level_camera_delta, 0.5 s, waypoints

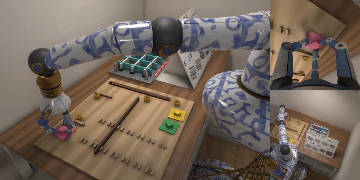R -257 489 463, -3 100 0, -85 -3 53, 38, tips 0 -27 146, 23 13 147, -23 13 146. Base. Camera 522, -1 59 81, 100 2 0

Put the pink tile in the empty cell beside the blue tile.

R500500500500500500487t500507500i493497500m507497500 B500500500
